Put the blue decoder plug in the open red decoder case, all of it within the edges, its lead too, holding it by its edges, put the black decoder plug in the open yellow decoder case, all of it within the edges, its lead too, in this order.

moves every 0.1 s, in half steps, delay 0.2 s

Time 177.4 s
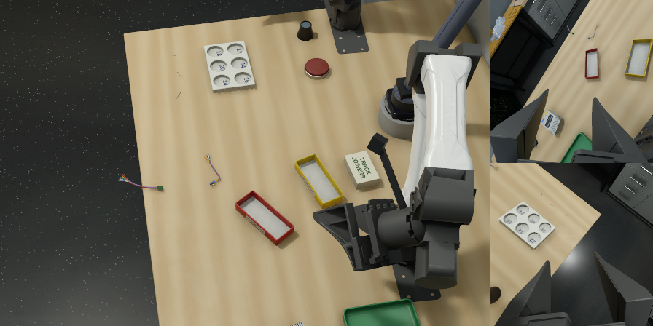C552 R485780592447574459420471552075 L526768434426563524565556552075

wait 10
L499502498
L492512495492502498500
L480522494482508494493
L459530502466524498500
L437534515447544502492
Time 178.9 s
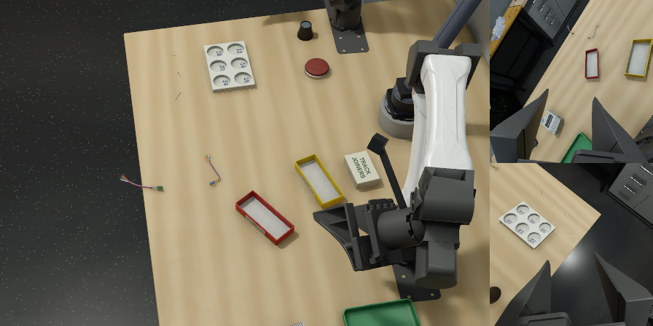C552 R485780592447574459420471552075 L526769434426563524565555552075

L415534529433564509500
L400530540420580514494
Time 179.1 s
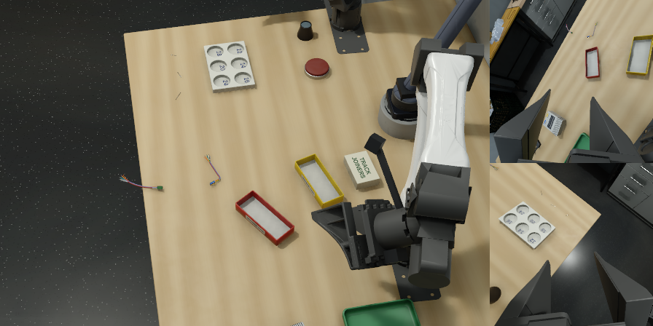C552 R485780592447574459420471552075 L524770435429566526569557543061

L389536549412592521500
L386542559406600527493
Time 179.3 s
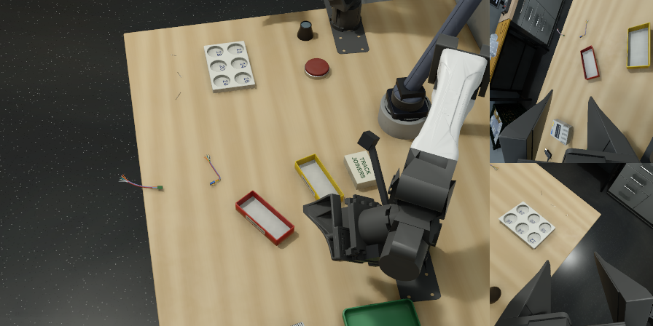C552 R485780592447574459420471552075 L522772438432568529574561529061

L389546564406604530500
L390546565404608535494
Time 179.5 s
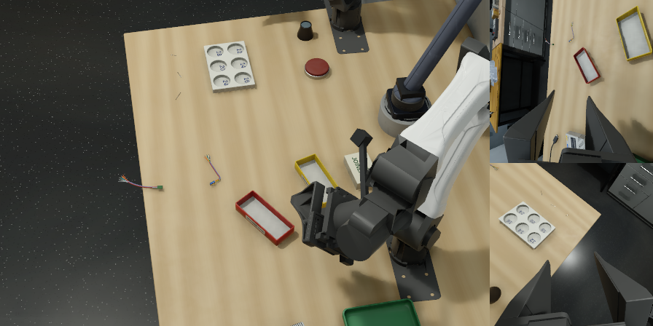C552 R485780592447574459420471552075 L515774445439571535574567494048

L391540567406610542500
L390538570408614545493
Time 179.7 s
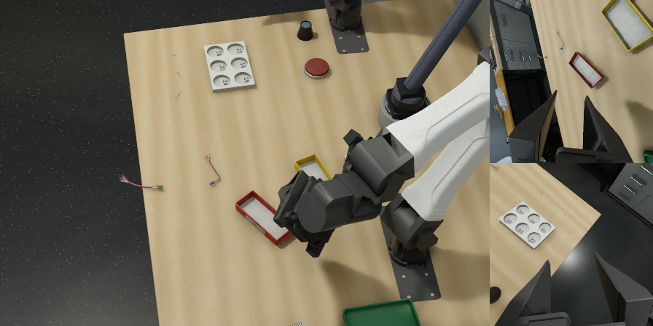C552 R485780592447574459420471552075 L510779452447576539568565465042

L392544573411616543500
L393546575415620541494
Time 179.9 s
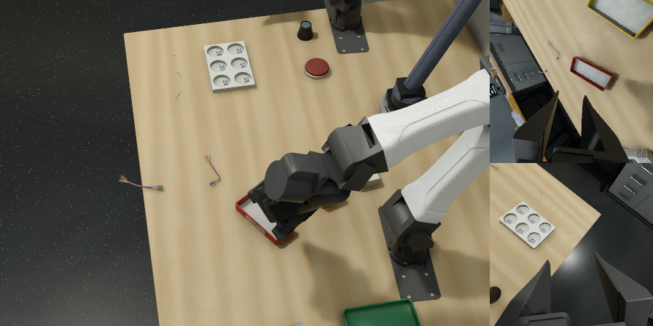C552 R485780592447574459420471552075 L505781458452579538550560438035

L396548576418622539500
L402548577422624537494
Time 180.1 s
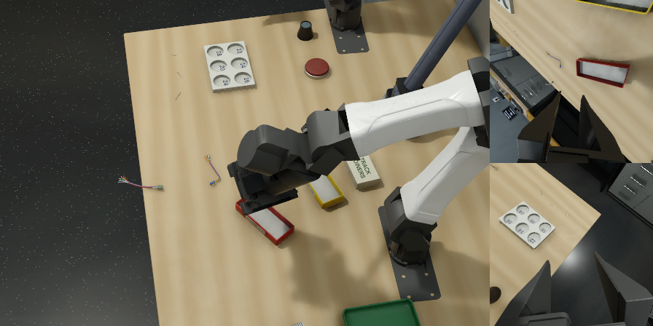C552 R485780592447574459420471552075 L501783462455581537534554423035

L412552575427622531500
L426556574434616526497
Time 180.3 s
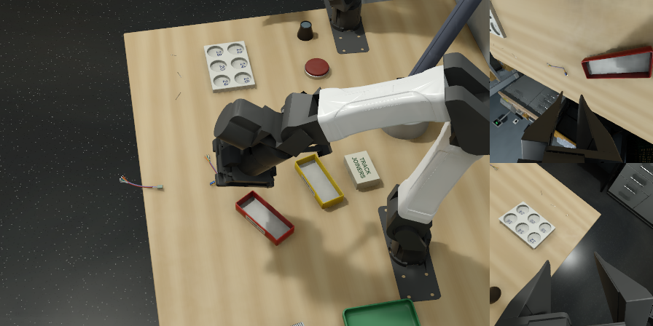C552 R485780592447574459420471552075 L494788470460585534502537407023

L430558566446594524500
L440558558461572521500
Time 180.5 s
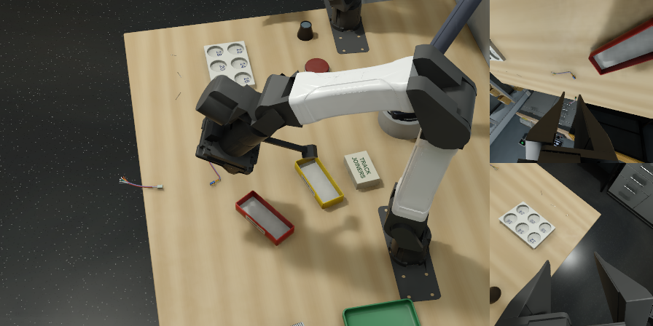C552 R485780592447574459420471552075 L490790474463587532481526405023

L463562539474548511500
L487560520484526505500
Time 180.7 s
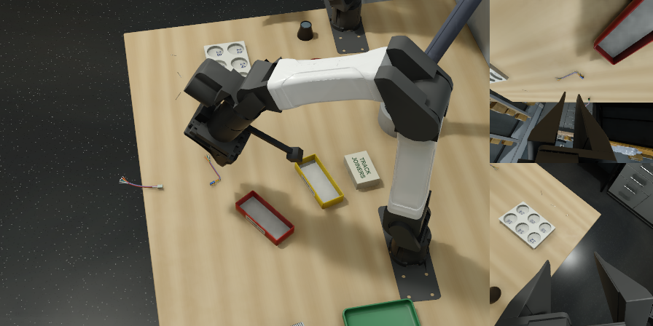C552 R485780592447574459420471552075 L485795481468590528453511412020

L495546508491512501500
hold
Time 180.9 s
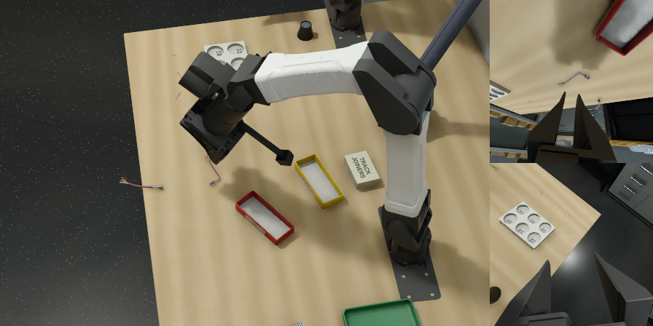C552 R485780592447574459420471552075 L483799484469591527443505418020

hold
hold
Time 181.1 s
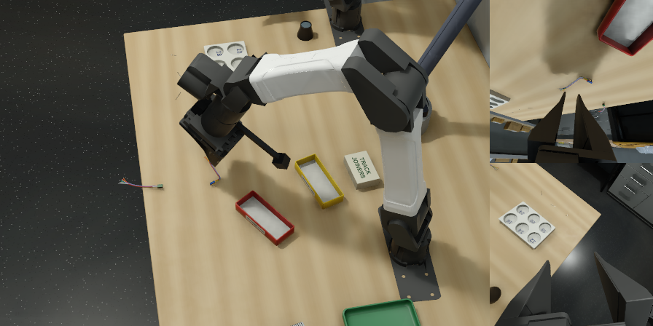C552 R485780592447574459420471552075 L483801484470592526441504419020

hold
hold
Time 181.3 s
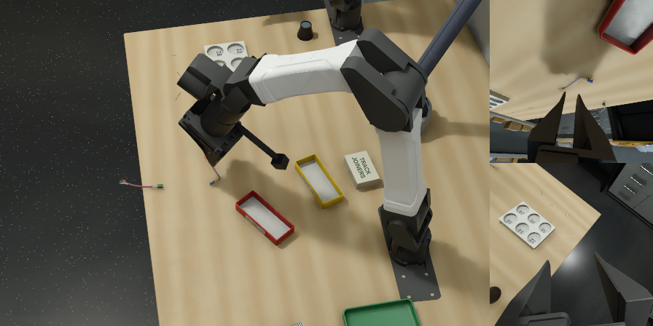C552 R485780592447574459420471552075 L482802484469591526441503419020

hold
hold
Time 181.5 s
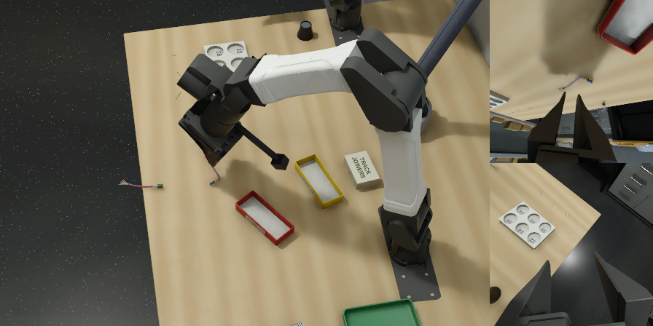C552 R485780592447574459420471552075 L482802484469591526441503419020

hold
hold
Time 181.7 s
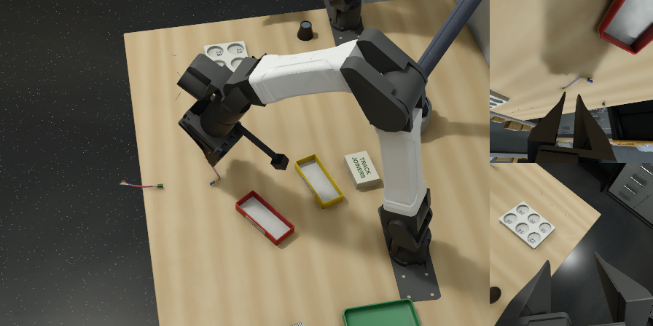C552 R485780592447574459420471552075 L482802484469591526441503419020

hold
hold
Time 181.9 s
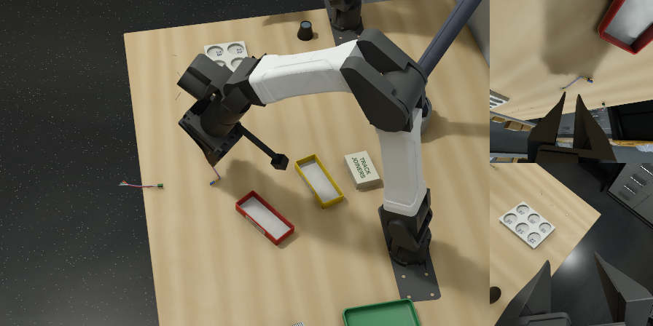C552 R485780592447574459420471552075 L482802484469591526441503419020

hold
hold
